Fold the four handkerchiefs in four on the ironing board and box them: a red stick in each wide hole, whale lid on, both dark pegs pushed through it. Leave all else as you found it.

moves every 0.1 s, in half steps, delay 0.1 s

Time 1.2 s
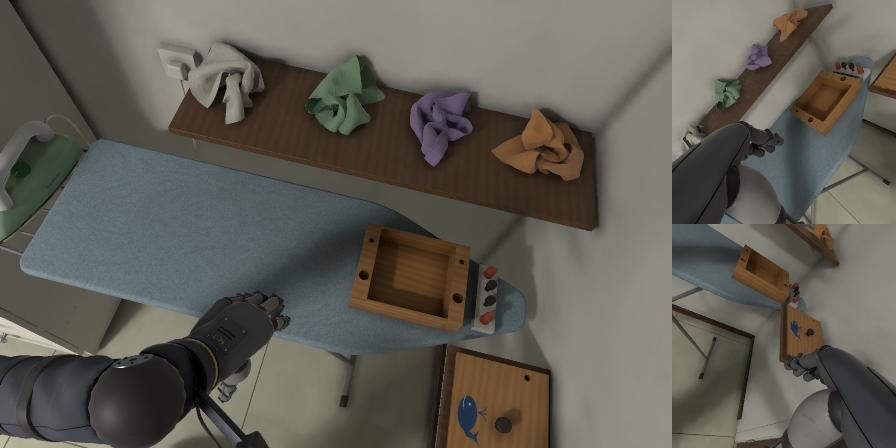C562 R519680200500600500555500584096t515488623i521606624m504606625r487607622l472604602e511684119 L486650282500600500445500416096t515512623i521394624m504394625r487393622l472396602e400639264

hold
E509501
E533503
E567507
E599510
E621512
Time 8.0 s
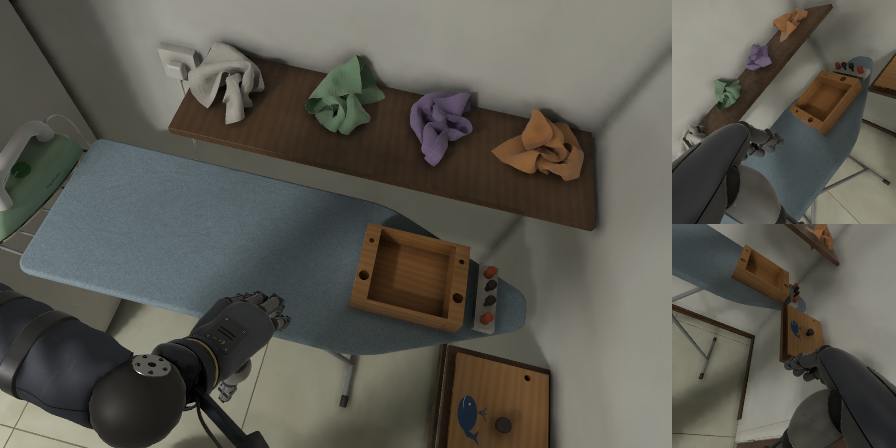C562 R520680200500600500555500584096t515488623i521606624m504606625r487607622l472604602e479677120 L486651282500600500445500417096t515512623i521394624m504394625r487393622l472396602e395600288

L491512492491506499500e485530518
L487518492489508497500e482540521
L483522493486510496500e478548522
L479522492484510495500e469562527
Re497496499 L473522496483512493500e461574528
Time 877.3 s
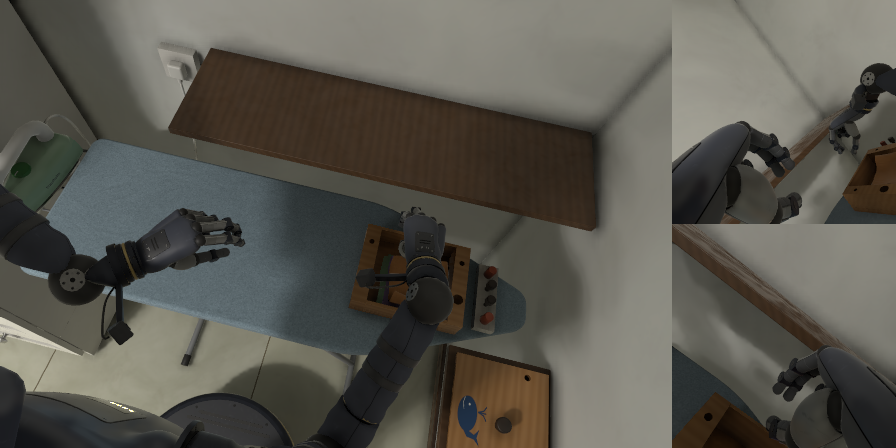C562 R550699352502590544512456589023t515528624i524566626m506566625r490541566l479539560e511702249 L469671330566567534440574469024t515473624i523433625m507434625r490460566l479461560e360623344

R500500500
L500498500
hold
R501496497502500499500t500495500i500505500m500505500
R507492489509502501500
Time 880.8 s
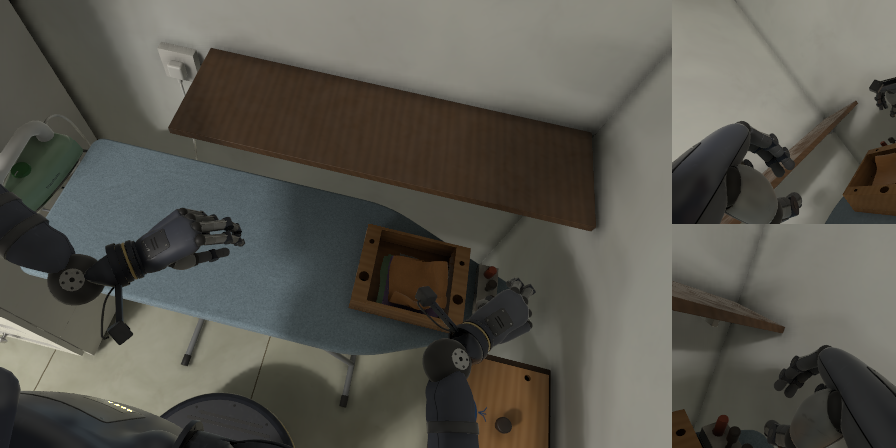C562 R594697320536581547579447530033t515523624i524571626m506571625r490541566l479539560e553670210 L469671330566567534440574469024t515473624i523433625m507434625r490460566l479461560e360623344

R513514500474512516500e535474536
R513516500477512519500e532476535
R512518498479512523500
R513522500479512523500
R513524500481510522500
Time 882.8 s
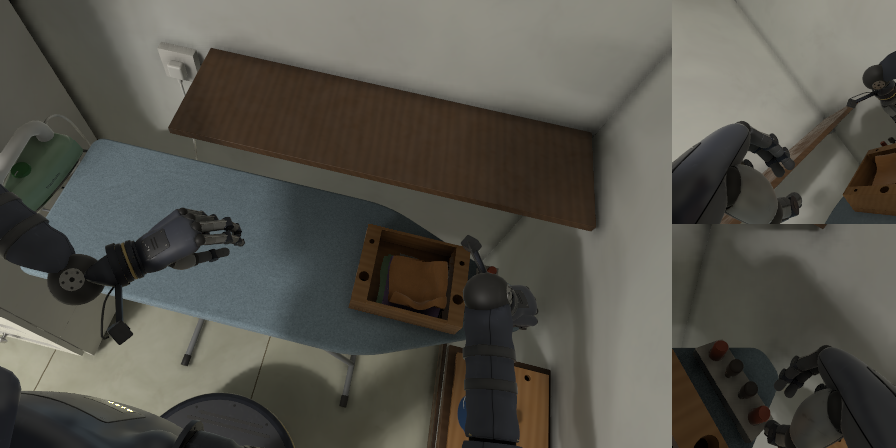C562 R598717319500600500598500521033t515523624i524571626m506571625r490541566l479539560e561669233 L469671330566567534440574469024t515473624i523433625m507434625r490460566l479461560e360623344

R498530501
R500528500
R500528500
R500524500
R498516501
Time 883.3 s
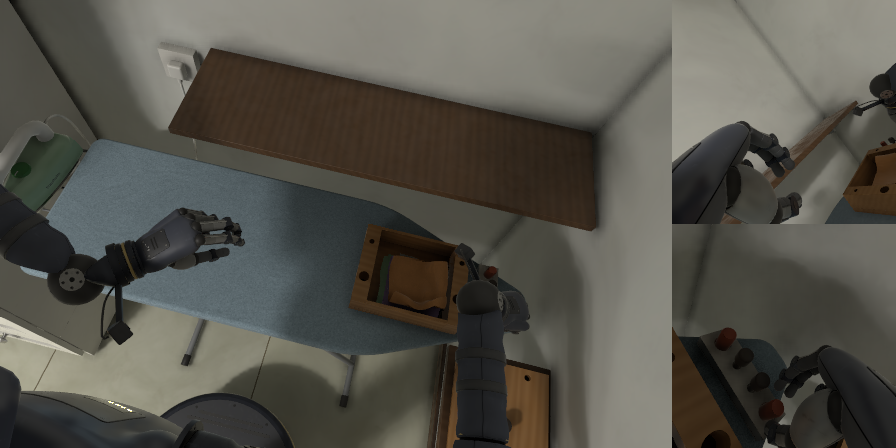C562 R598725319500600500598500521033t515523624i524571626m506571625r490541566l479539560e559672233 L469671330566567534440574469024t515473624i523433625m507434625r490460566l479461560e360623344

R500506500
hold
hold
Rt500504500i500495500m500496500
Rt500505500i500494500m500495500
Rt500505500i500494500m500495500
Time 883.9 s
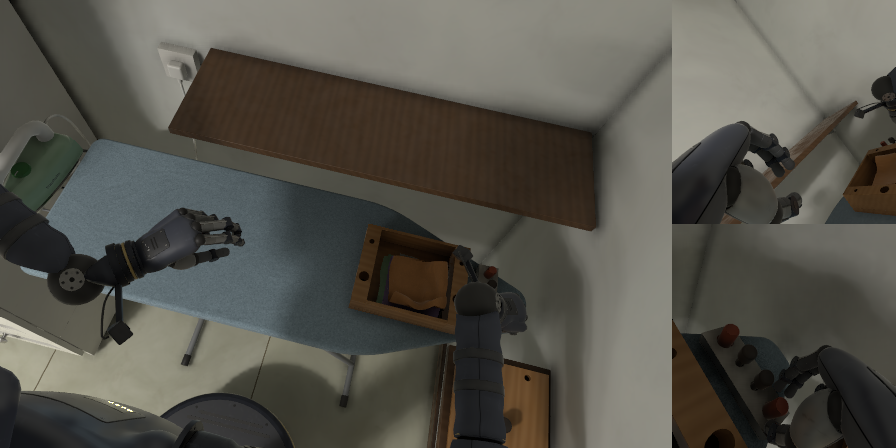C562 R598726319500600500598500521027t515526624i524567626m506568625r490541566l479539560e558673233 L469671330566567534440574469024t515473624i523433625m507434625r490460566l479461560e360623344

Rt500504500i500494500m500495500
Rt500504500i500494500m500495500
Rt500504500i500494500m500495500
Rt500504500i500494500m500495500
Rt500499500i500498500m500495500
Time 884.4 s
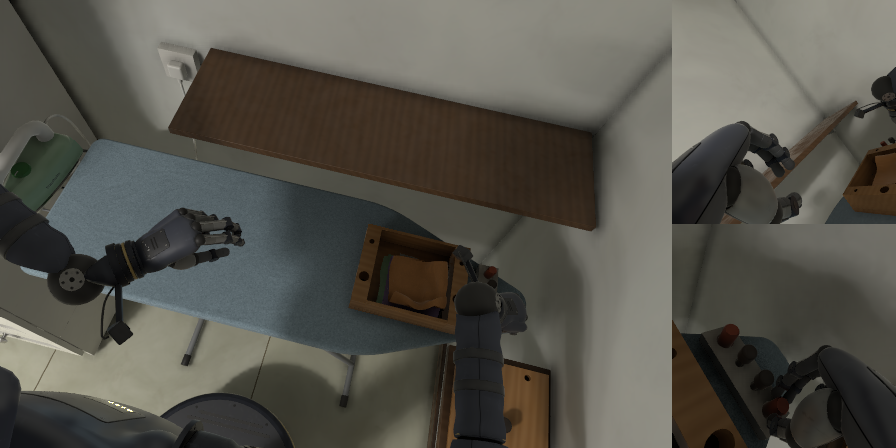C562 R598726319500600500598500521015t515530625i524560626m506561626r490541566l479539560e558673233 L469671330566567534441574469024t515473624i523433625m507434625r490460566l479461560e360623344

Rt500502499i500497499m500499499
Rt501508498i499496498m500498498r500500499l500500499
Rt501514496i499494498m500497498r500500497l501500497
Rt501512497i499495498
Rr500500497
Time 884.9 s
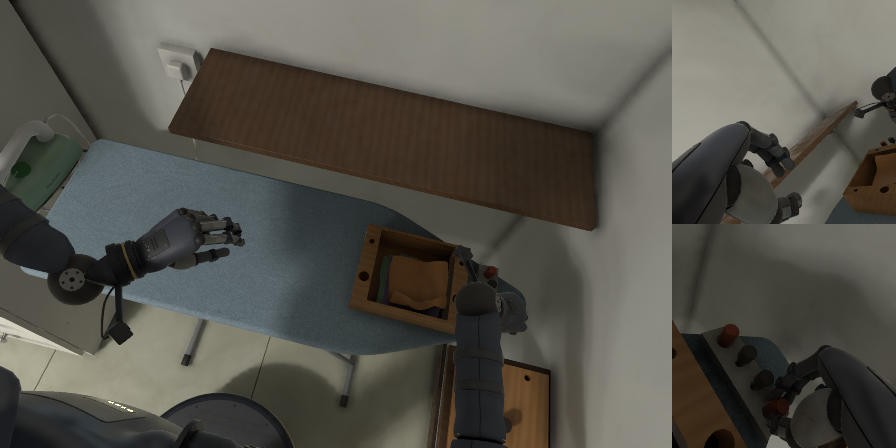C562 R598726319500600500598500521013t515532624i524558626m507560625r490540564l479539557e558673233 L469671330566567534440574469024t515473624i523433625m507434625r490460566l479461560e360623344

Ri498494498m499495498r500500497l501500497
hold
Rt501511497r500500497
Ri499493498r500500497l500500498
Rl500500498
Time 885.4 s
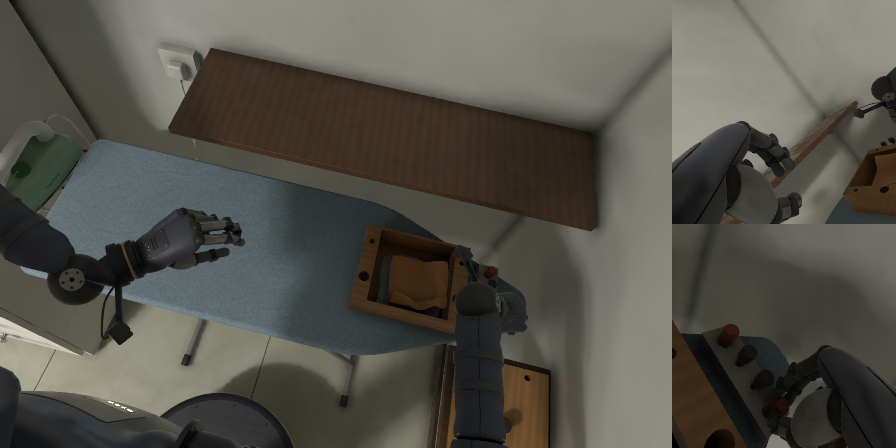C562 R598726319500600500598500521013t515532624i524559626m506560625r490540560l479539554e558673233 L469671330566567534440574469024t515473624i523433625m507434625r490460566l479461560e360623344

Rt502512497r500501497l500501498
hold
Rm500495498l500501499
Ri498493497r499501499l500501499
hold
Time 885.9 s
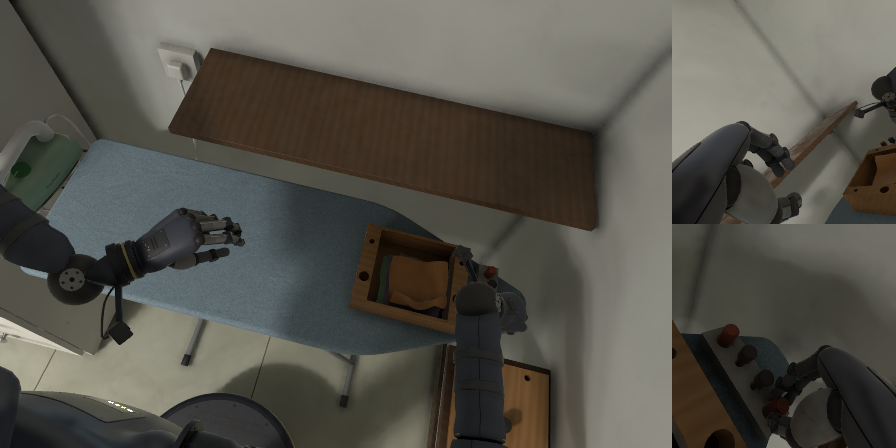C562 R598726319500600500598500521012t515532624i524558626m506560625r490541557l479540552e558673233 L469671330566567534440574469024t515473624i523433625m507434625r490460566l479461560e360623344

Rt501513496i498492497r499501499l500501499
Rr500502499
Rm500494498
hold
R500498500
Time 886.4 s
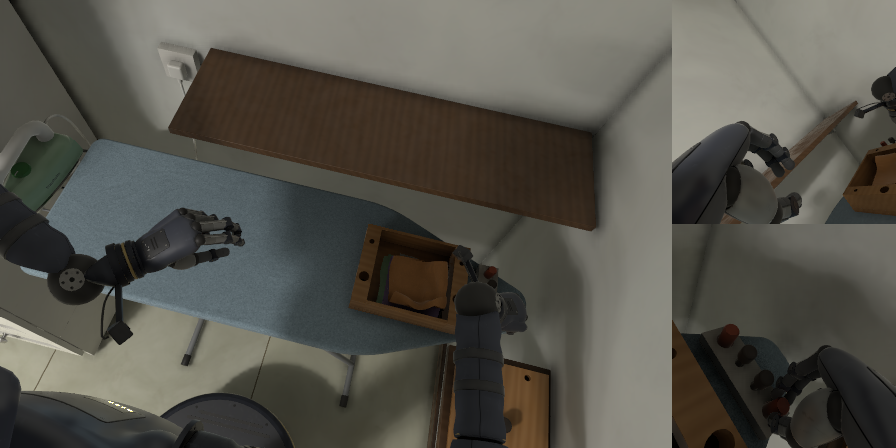C562 R598726319500600500598500521012t515532624i523558625m506560625r490543556l478541551e558673233 L469671330566567534441574469024t515473624i523433625m507434625r490460566l479461560e360623344

R500492500
R500484500
R500476500e509484497
R500470500
R498466501
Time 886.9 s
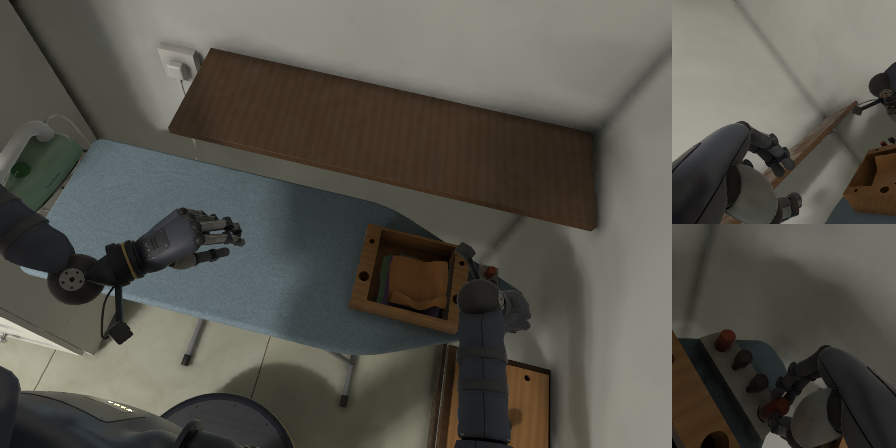C562 R598721319500600500598500521012t515532624i523558625m506560625r490543556l478541551e560670233 L469671330566567534441574469024t515473624i523433625m507434625r490460566l479461560e360623344

R497464499
R496464501
R494466502
R489466504
R483470506
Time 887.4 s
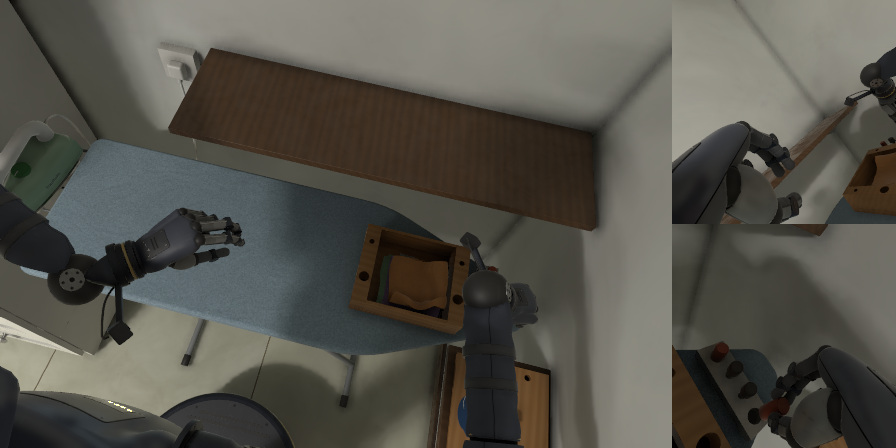C562 R597712319500600500598500521012t515532624i523558625m506560625r490543556l478541551e562667233 L469671330566567534440574469024t515473624i523433625m507434625r490460566l479461560e360623344

R479478512
R473486514
R468492516
R468496516
R468500516
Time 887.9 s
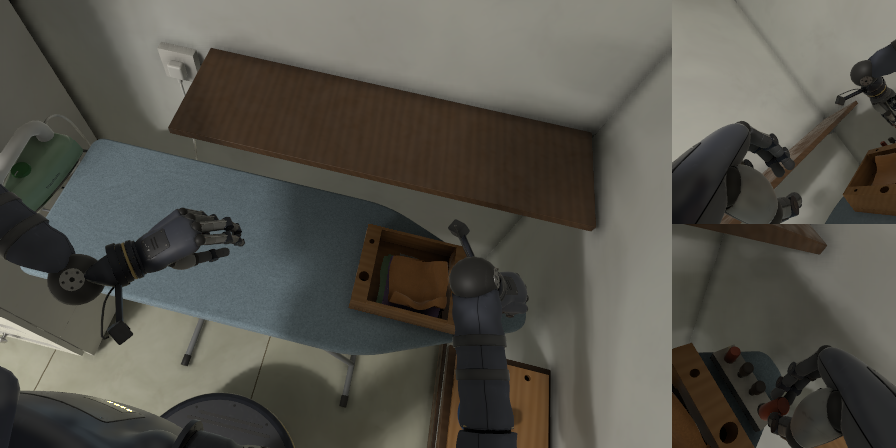C562 R589708323500600500598500521012t515532624i523558625m506560625r490543556l478541551e561669237 L469671330566567534440574469024t515473624i523433625m507434625r490460566l479461560e360623344

R467502514
R470504511
R476504509
R481504507
R487506505
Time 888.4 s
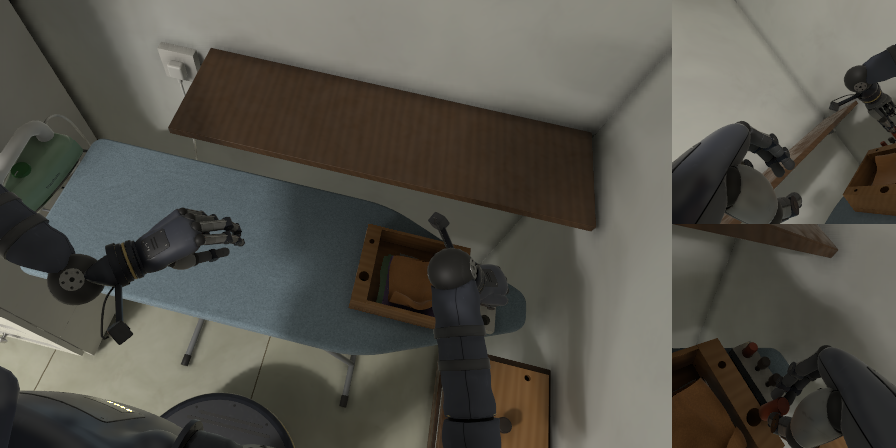C562 R582709326500600500598500521012t515532624i523558625m506560625r490543556l478541551e559672240 L469671330566567534441574469024t515473624i523433625m507434625r490460566l479461560e360623344

hold
R498500501
hold
hold
R500500500
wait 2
R500502500
R500506500
R500508500
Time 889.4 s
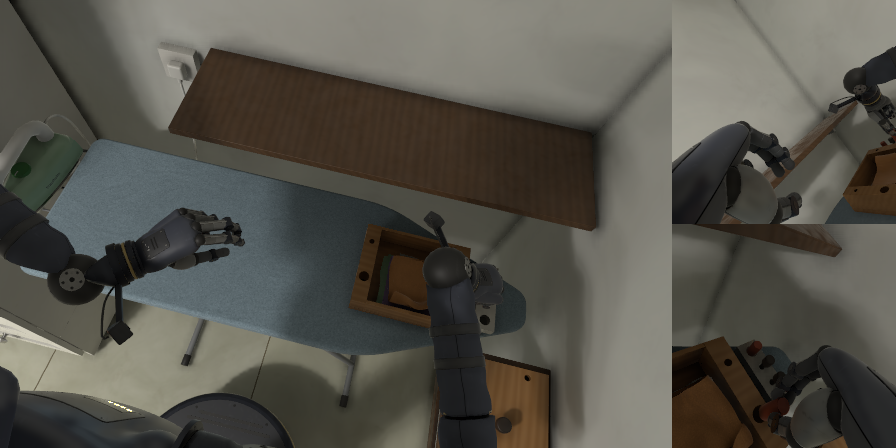C562 R581710326500600500598500521012t515532624i523558625m506560625r490543556l478541551e558673240 L469671330566567534441574469024t515473624i523433625m507434625r490460566l479461560e360623344

R498510501
R498512501
R500512500
R500512500500498500500e503498497
R500512500
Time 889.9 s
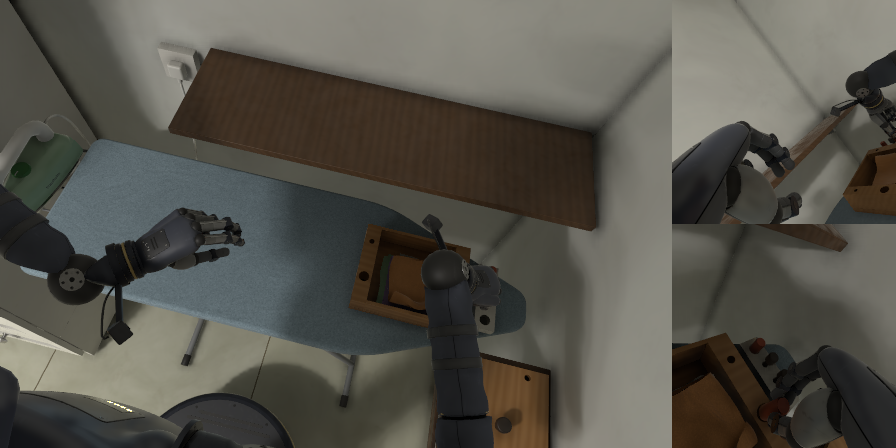C562 R581713327500600500598500522012t515532624i523558625m506560625r490543556l478541551e558673240 L469671330566567534440574469024t515473624i523433625m507434625r490460566l479461560e360623344

R500510500
R500510500
R500510500
R500510500
R500510500
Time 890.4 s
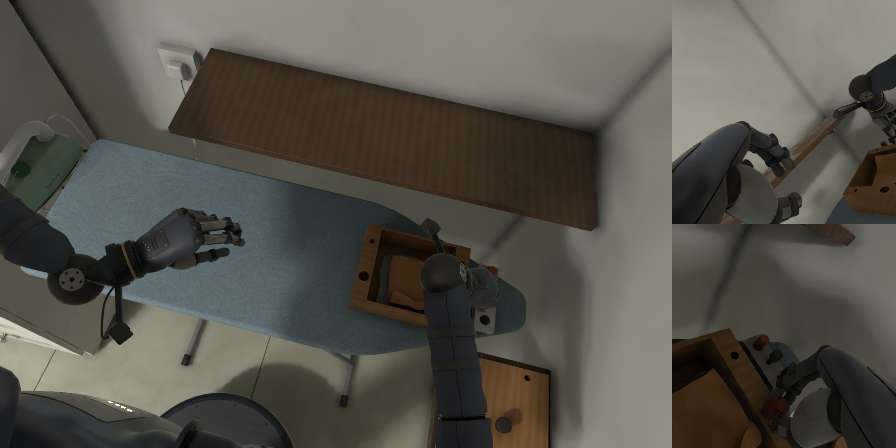C562 R581716327500600500598500522012t515532624i523558625m506560625r490543556l478541551e557674240 L469671330566567534441574469024t515473624i523433625m507434625r490460566l479461560e360623344

R500510500
R500510500
R498508501
R497506499
hold
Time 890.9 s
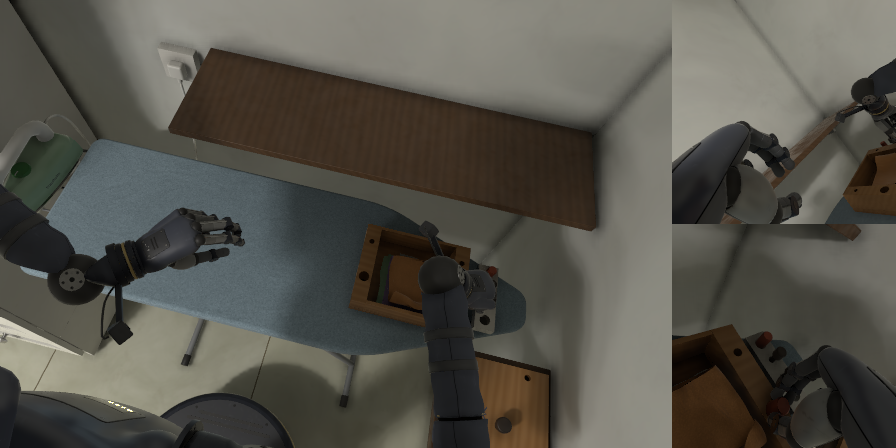C562 R581719327500600500598500522012t515532624i523558625m506560625r490543556l478541551e557675240 L469671330566567534441574469024t515473624i523433625m507434625r490460566l479461560e360623344

hold
hold
Rt501508498i499496499m500496498
Rt500501500i500499500m500499500
Rt500499500i500501500m500501500
R500500500t500498500i500502500m500503500
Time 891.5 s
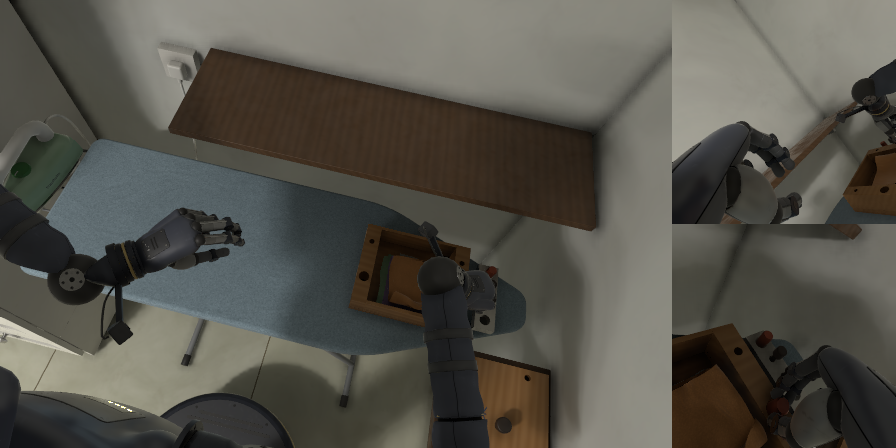C562 R581719327500600500598500522015t515530625i524559626m506561625r490543556l478541551e557675240 L469671330566567534441574469024t515473624i523433625m507434625r490460566l479461560e360623344

Rt500497500i500504500m500504500
Rt500494500i500509500m500507500r500499501l500499501
Rt500493500i500510500m500508500r500499502l501498503
Rr500498506l500498505
Rr500499504
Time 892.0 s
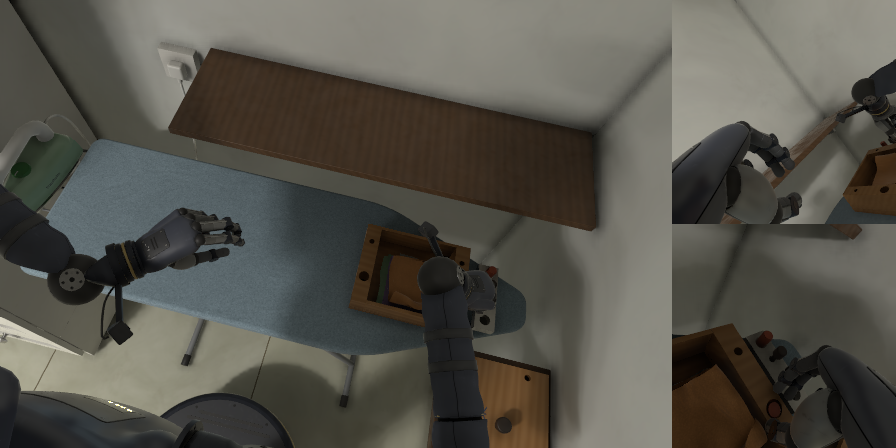C562 R581719327500600500598500522032t515523624i524570626m506570625r490542558l479539553e557675240 L469671330566567534441574469024t515473624i523433625m507434625r490460566l479461560e360623344

Rr500499507
Rr500499505l500501503
Rr500499503
Rr500500502l501500502
Rr500500501l501500501
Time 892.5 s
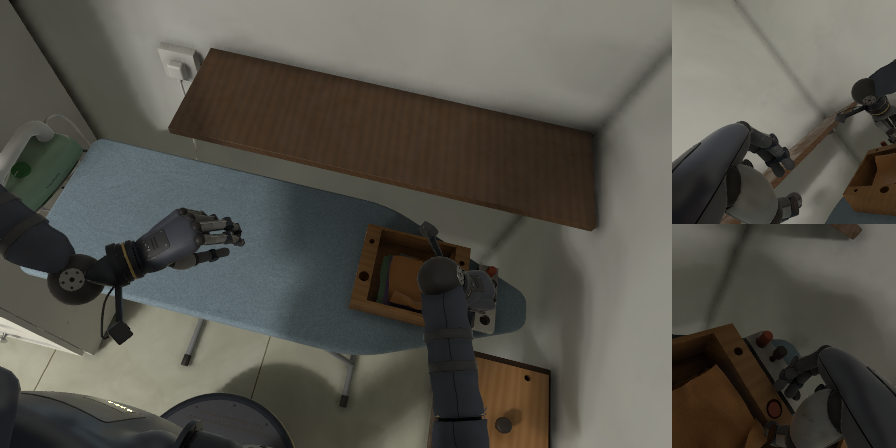C562 R581719327500600500598500522034t515522624i524571626m506571625r490540566l479540559e557675240 L469671330566567534441574469024t515473624i523433625m507434625r490460566l479461560e360623344

hold
Rl500500501
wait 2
R508494504500496500500
R516488509500492500500
R525486514500488500500
R529486519500484500500
R534488523500482500500
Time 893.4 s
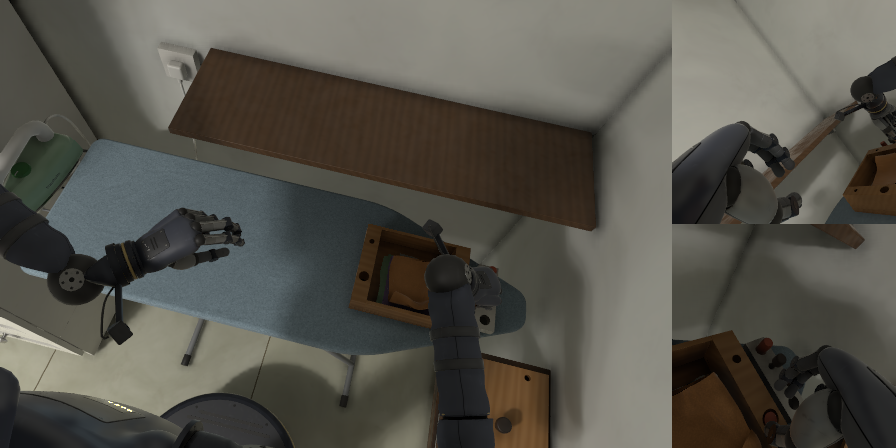C562 R585717329500600500596500529034t515522624i524571626m506571625r490540566l478540559e559672241 L469671330566567534441574469024t515473624i523433625m507434625r490460566l479461560e360623344

R537492525500480500500
R538498527502480499500
R538500527502482499500
R538502527500484500500
R538502528500484500500
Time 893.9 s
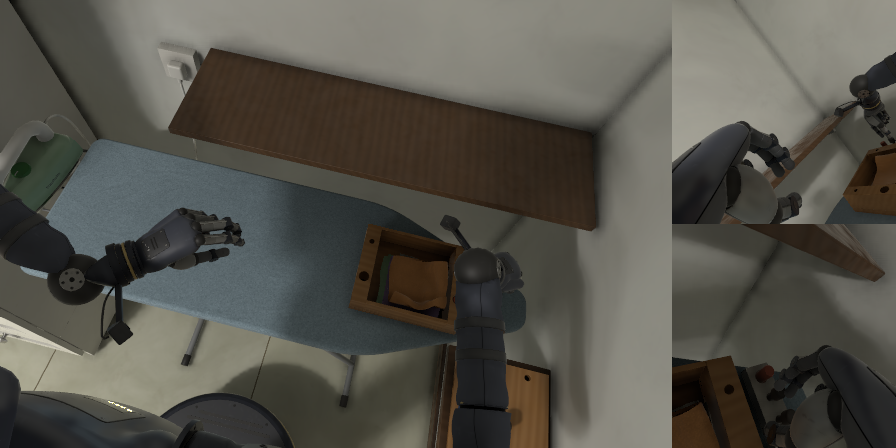C562 R595715336500600500589500545034t515522624i524571626m506571625r490540566l478540559e561669245 L469671330566567534441574469024t515473624i523433625m507434625r490460566l479461560e360623344

R535504530502484499500
R533508530502484499500
R525520527500490500500
R517532522500496500500
R508536510
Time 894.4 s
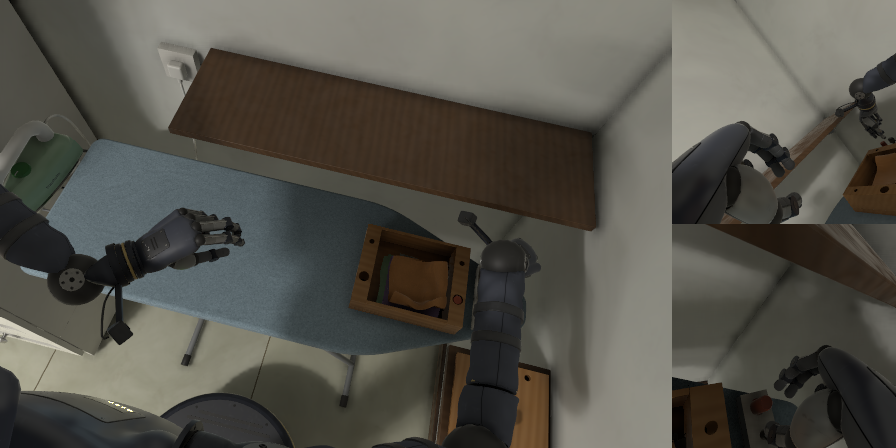C562 R604719344499600500583501556034t515522624i524571626m506571625r490540566l478540559e560670253 L469671330566567534440574469024t515473624i523433625m507434625r490460566l479461560e360623344

R501532502
R499524498
R500518500
R500510500
hold
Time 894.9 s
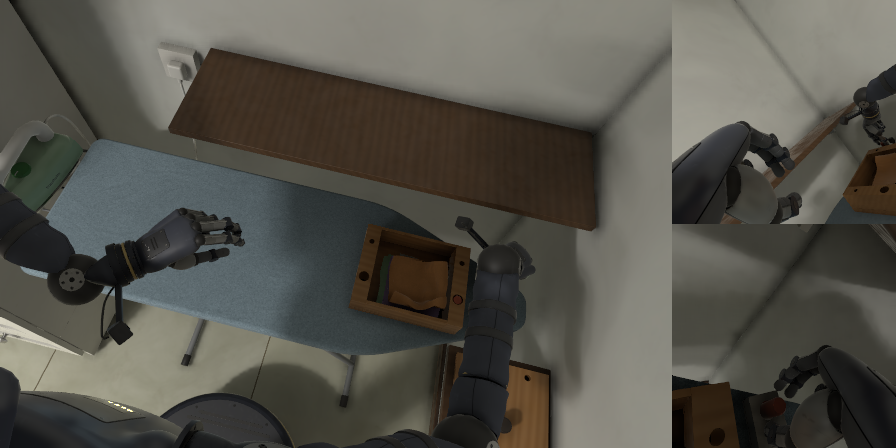C562 R604726345500600500583500556034t515522624i524571626m506571625r490540566l478540559e558672254 L469671330566567534440574469024t515473624i523433625m507434625r490460566l479461560e360623344

hold
hold
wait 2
Rt500505500i500493500m500495500
hold
Rt500505500i500493500m500495500
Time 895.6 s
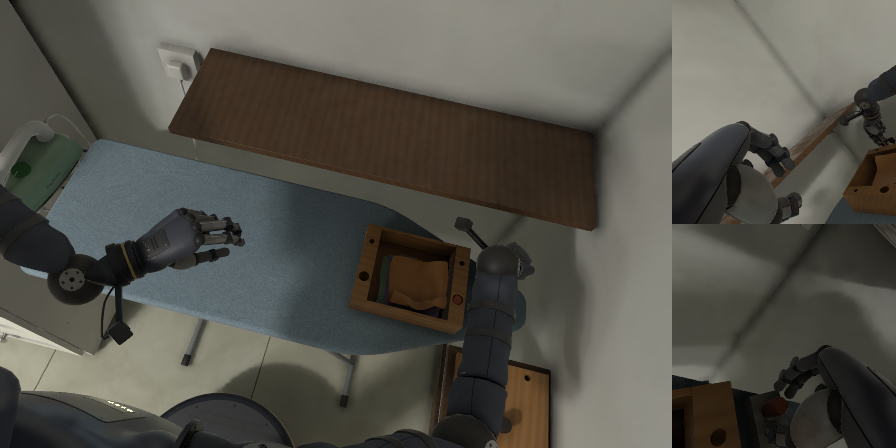C562 R604726345500600500583500556026t515526624i524566626m506567625r490540566l478540559e558672254 L469671330566567534440574469024t515473624i523433625m507434625r490460566l479461560e360623344

Rt500505500i500493500m500495500
Rt500504500i500493500m500495500
Rt500504500i500493499m500495500
Rt501500500i500498499m500495500
Rt501500500m500495500
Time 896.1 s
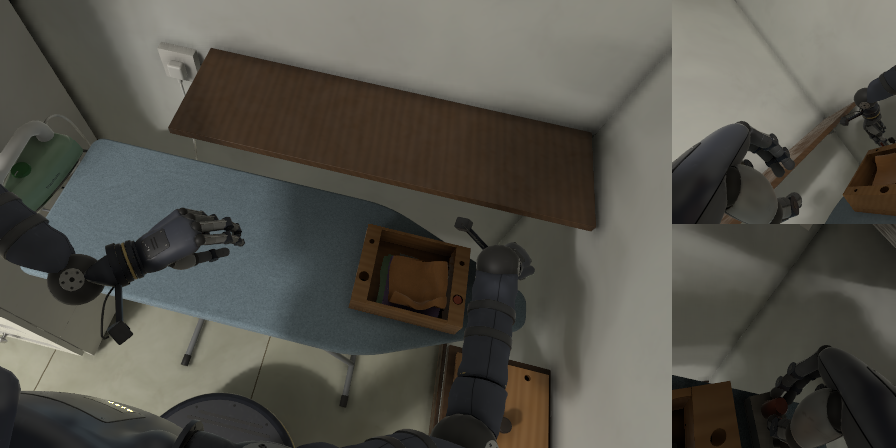C562 R604726345500600500583500556016t514529625i524559626m506560625r490540566l478540559e558672254 L469671330566567534441574469024t515473624i523433625m507434625r490460566l479461560e360623344

Rm500495500
Rm500494500
Rt500506499i499498500m500499499
Rt500513497i499495499m500497498r500500498l501500498
Rt500514496r500500497
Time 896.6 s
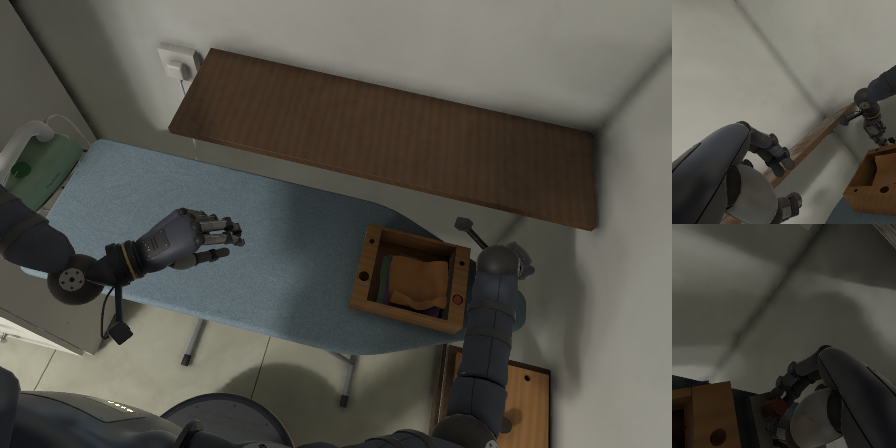C562 R604726345500600500583500556014t515530625i524559626m506557626r490540566l479540559e558672254 L469671330566567534441574469024t515473624i523433625m507434625r490460566l479461560e360623344

Rt501511497m500496497l501500497
Rt501511497i499493498m500494497r500500497
Rm499493497r500500497l500500498
Rt501511497r500500497l500500498
Rt501512497r500500497l500500498
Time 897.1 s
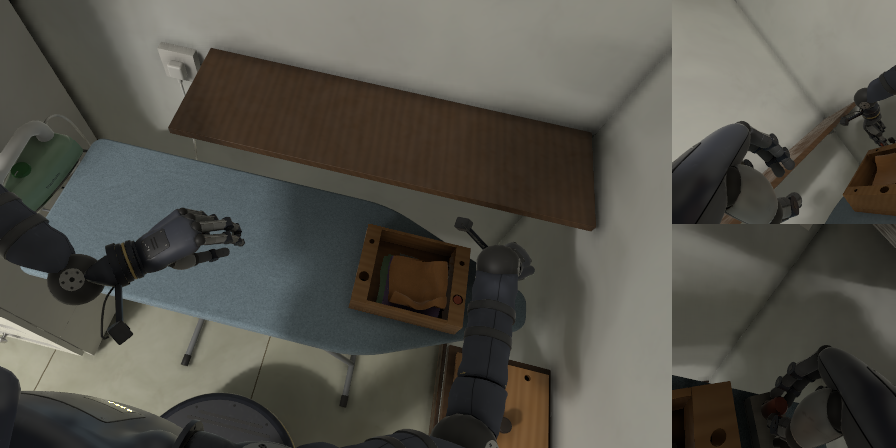C562 R604726345500600500583500556012t515531624i524559626m506557625r490540561l479540555e558672254 L469671330566567534441574469024t515473624i523433625m507434625r490460566l479461560e360623344

Ri498492498r500500497l500501498
Rl500501498
Rt501513497i498492497r500501498l500501498
Rl500501498
Rt501514496r499501498
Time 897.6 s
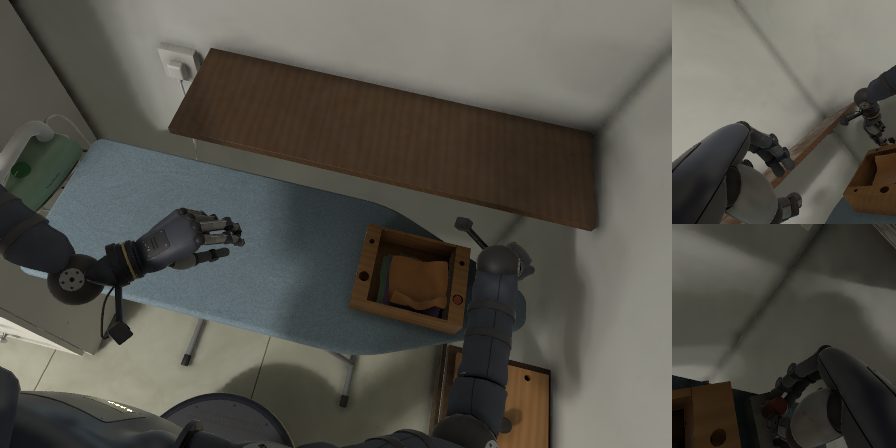C562 R604726345500600500583500556012t515530625i524558626m506556625r491541558l478541552e558672254 L469671330566567534441574469024t515473624i523433625m507434625r490460566l479461560e360623344

Rr499501499l500501499
hold
R500492500
R500480500i498491497r500502499
R499464498t501514496
